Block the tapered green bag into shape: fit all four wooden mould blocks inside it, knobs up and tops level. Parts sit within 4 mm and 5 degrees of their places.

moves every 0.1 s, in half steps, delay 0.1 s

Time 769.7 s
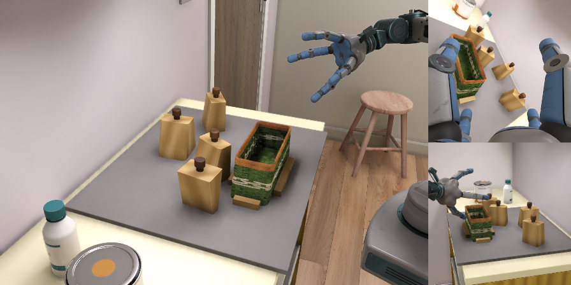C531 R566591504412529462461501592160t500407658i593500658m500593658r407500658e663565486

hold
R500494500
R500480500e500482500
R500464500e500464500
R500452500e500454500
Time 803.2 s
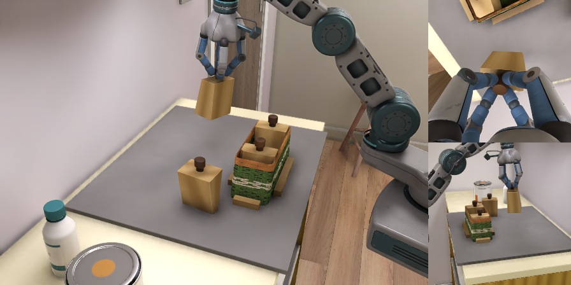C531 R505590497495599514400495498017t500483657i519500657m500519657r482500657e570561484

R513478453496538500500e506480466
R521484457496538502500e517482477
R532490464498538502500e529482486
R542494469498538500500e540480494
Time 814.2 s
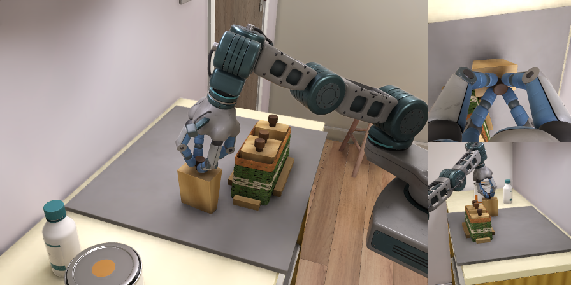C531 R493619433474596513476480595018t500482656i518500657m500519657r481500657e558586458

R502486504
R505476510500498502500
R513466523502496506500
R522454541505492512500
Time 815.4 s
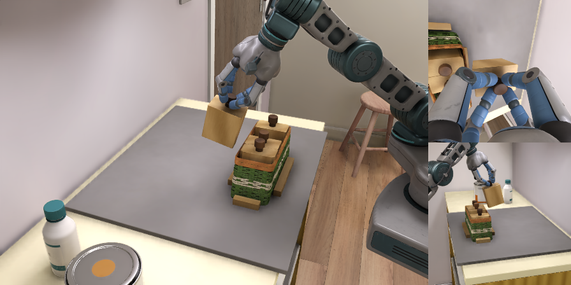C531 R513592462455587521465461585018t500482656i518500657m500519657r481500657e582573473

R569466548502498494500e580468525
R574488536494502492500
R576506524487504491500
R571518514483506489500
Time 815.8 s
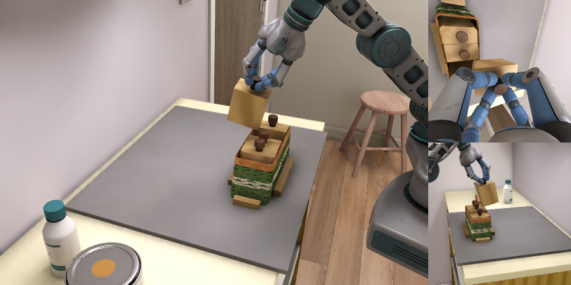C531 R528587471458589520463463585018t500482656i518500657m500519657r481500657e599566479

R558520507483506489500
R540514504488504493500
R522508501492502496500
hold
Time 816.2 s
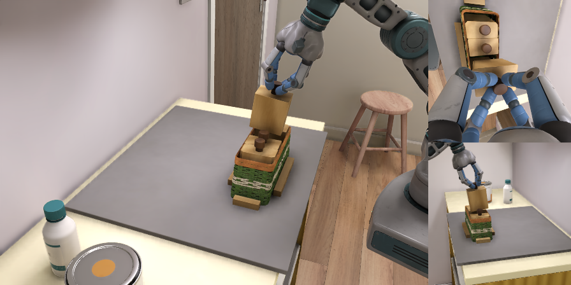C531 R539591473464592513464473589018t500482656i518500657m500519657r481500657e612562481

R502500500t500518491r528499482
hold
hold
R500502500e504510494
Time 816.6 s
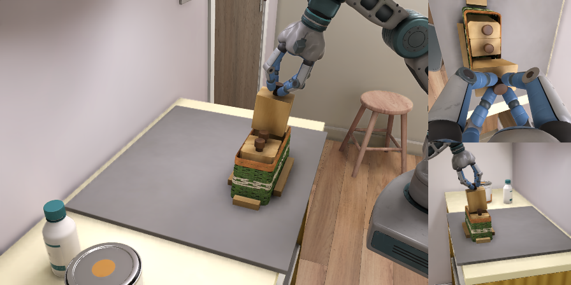C531 R539591473464593512464475590018t500482657i518500657m500519657r481500657e613562481

R500506500502500502500
R502510498504500502500
R502510498504500504500
R500512500
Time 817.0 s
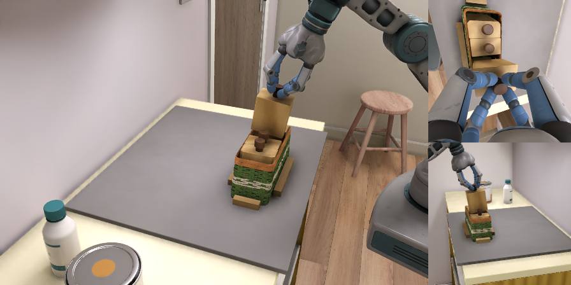C531 R540593473464592514464473589018t500482657i518500657m500519657r481500657e614564480

R500510500500500500500
R500508500500500496500
R500506500498500494500
R498502502498500494500t500518490i471499481r529499481
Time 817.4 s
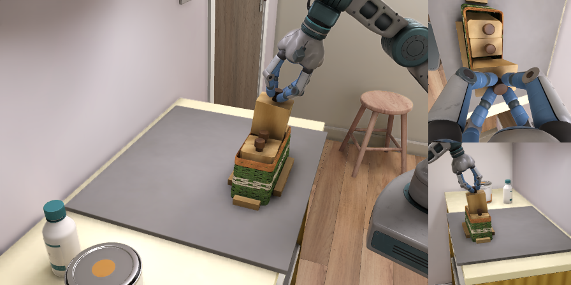C531 R539595473464592514464473589018t500482657i518500657m500519657r481500657e613566479

R494502502498500492500
R490504505498500492500
R490506503498500492500
R492506502498500494500
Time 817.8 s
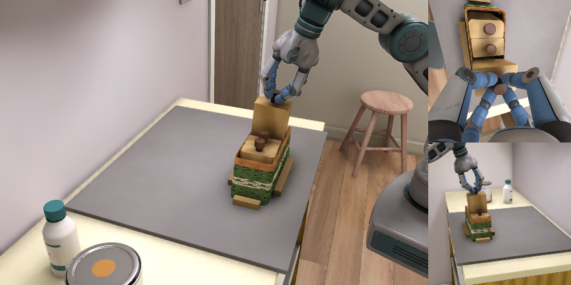C531 R538596473470595512463477590018t500482656i518500657m500519657r481500657e612564481

R494508502498500496500
R494510502498500496500
R494510502498500496500
R494510502i471499481r529499481
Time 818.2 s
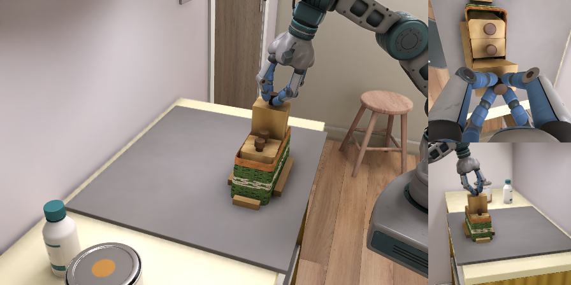C531 R537598474473596510462480590018t500482656i518500657m500519657r481500657e610563482

R496508502500500498500i471499481r529499481
Ri471499481r529499481
Ri471499481r529499481
Ri471499481r529499481
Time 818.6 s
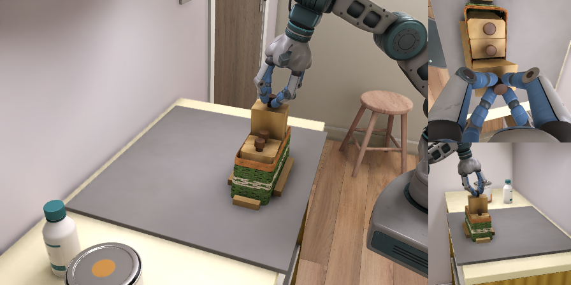C531 R536599474475596510461481590018t500482656i518500657m500519657r481500657e609563482

Ri471499481r529499481
R500504500i471499481r529499481
R500512500i471499481r529499481
R500524500i471499481r529499481
R498534500500500500500i471499481r529499481
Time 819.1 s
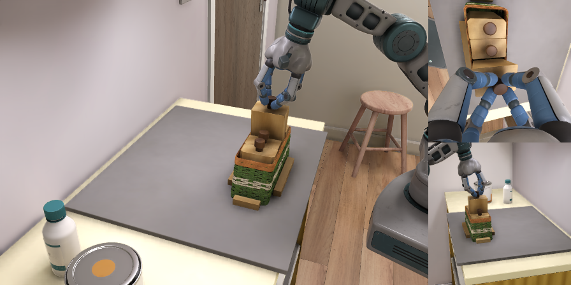C531 R536601474475596510462481590018t500482656i518500657m500519657r481500657e609564482

R498540498i471498481r529498481
R498538498i471498481r529498481
R498534496i471498481r529498481
R498528496t500518491i471498482r529498481
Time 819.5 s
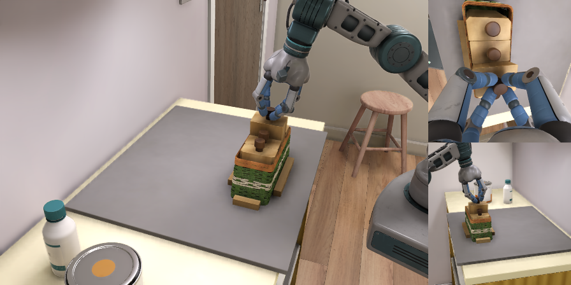C531 R536609474475596510462481590018t500482656i518500657m500519657r481500657e607571481

R498526496i471498481r529498481
R498528496i471498481m500471481r529498481e500526494
R498528496i471498481r529498481e502528492
R498526496i471498481r529498481e500524494
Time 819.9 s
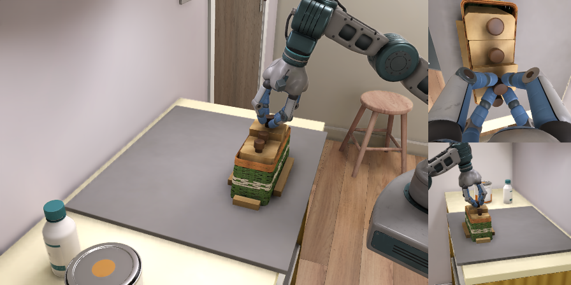C531 R536614473475596510462481590018t500482657i518500657m500519657r481500657e607576480

R498524496i471498482r529498481e498520496
R498524498i471498482r529498481e498522496
R498520498i471498482r529498481
R498514498i471498481r529498481
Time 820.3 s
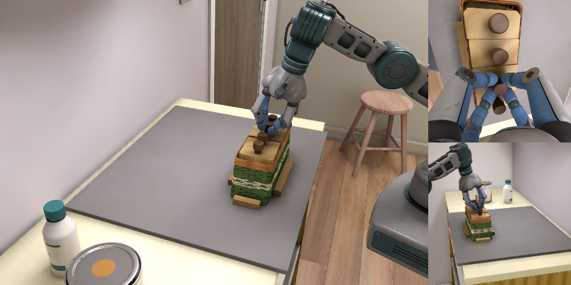C531 R536618472474596510462481590018t500482657i518500657m500519657r481500657e607580479

R498512500i471498481r529498481
Rt500517491i471498481r529498481
Ri471498481r529498481
Ri471498481r529498481
Ri471498481m501471482r529498481
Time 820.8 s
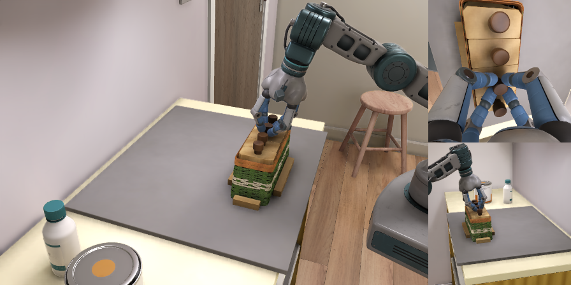C531 R535619472474596510462481590018t500482656i518500657m500519657r481500657e607581479

Rt500514493i476498486m501476486r524498486
R500504500t500505498i490499496m500490496r510499496
R500500500t500499500i501500500m500501500r499500500
R500498500t500497500i503500500m500503500r497500500
Rt500495499i505500499m500504499r496500499
R500496500t500491500i510500499m500509499r491500499
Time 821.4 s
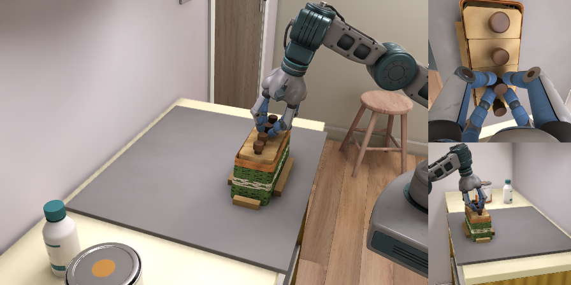C531 R535618472475596510462481590023t500480657i520500657m500522657r478500657e607581479

R500492500t500494501i506500500m500506500r494500500
R502486500t500491501i509500501m500509501r491500501
R504478500
R516454495500500504500
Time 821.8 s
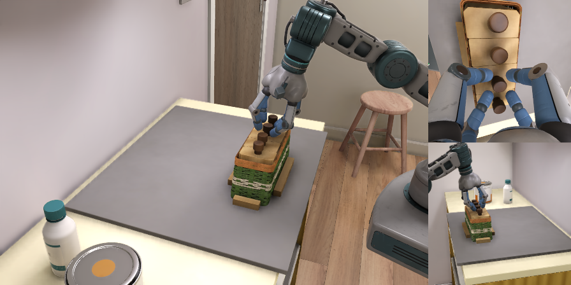C531 R536616472475596510462481590041t500470657i529500657m500530657r470500657e607579479

R528432492500500506500
R541424488500500508500
R547428487501500510500i501500500
R541446488502500508500
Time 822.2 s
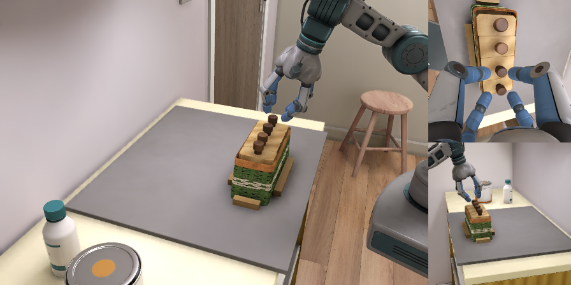C531 R542603470470595510463478590047t500467657i532500658m500533658r467500657e614570478

R532466492502500506500
R514486497
hold
R500500500
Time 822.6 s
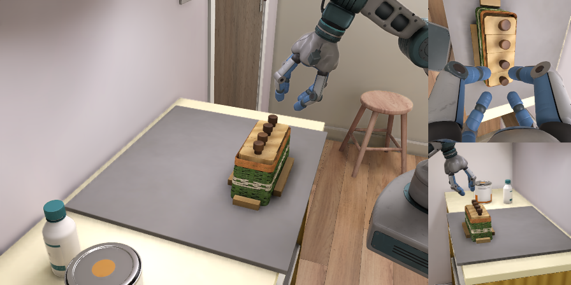C531 R547596469466593511464476590047t500467657i533500658m500533658r467500657e621565475

hold
hold
hold
hold
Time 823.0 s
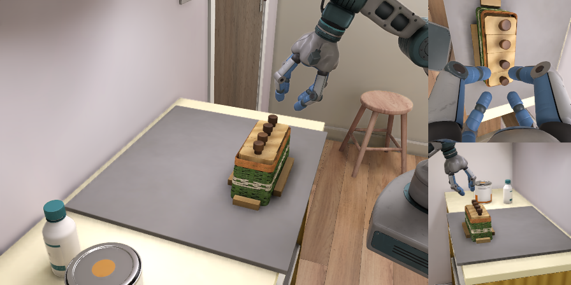C531 R547596469466593511464476590047t500467657i533500658m500533658r467500657e621565475

hold
hold
hold
hold
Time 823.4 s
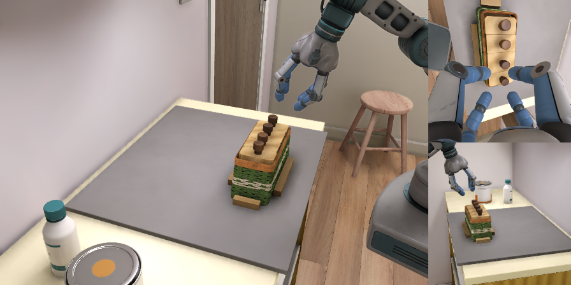C531 R547596469466593511464476590047t500467657i533500658m500533658r467500657e621565475

done
